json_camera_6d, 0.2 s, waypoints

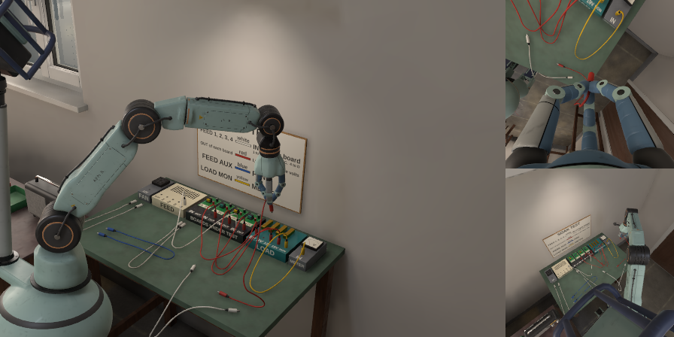R 53 89 1607, 3 88 47, 82 25 -52, 0, tips 0 -8 146, 5 3 145, -10 5 148. Base. Camera 1131, 3 -89 -45
{"arm": {"position": [0.053, 0.089, 1.607], "rotation": [0.577, -0.399, 0.712, 0.816, 0.253, -0.520], "gripper": 0.000, "thumb": [0.000, -0.008, 0.146], "index": [0.005, 0.003, 0.145], "middle": [-0.010, 0.005, 0.148]}, "base": [0.000, 0.000, 0.000]}

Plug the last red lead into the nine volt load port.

{"arm": {"position": [0.025, 0.107, 1.649], "rotation": [0.504, -0.377, 0.777, 0.863, 0.261, -0.433], "gripper": 0.000, "thumb": [0.000, -0.005, 0.145], "index": [0.000, 0.000, 0.141], "middle": [-0.005, 0.003, 0.146]}, "base": [0.000, 0.000, 0.000]}
